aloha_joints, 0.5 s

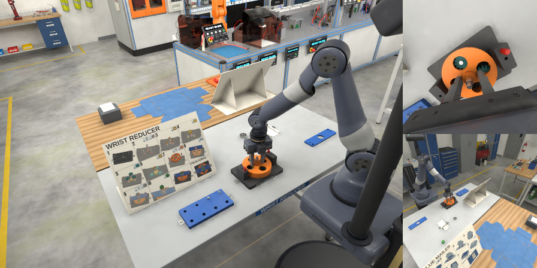R joints -30 32 104 0 45 45, 389 192 62, 0 0 -100, -26 -97 1, 39. Torso joints 526. Base. Camera -297 797 834, 74 -37 -56, -49 -87 -8
[-0.528, 0.556, 1.807, -0.004, 0.782, 0.790, 0.35, 0.526, 0.000, 0.000, 0.000]

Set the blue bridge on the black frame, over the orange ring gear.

[-0.522, 0.519, 1.795, -0.005, 0.832, 0.794, 0.34, 0.526, 0.000, 0.000, 0.000]
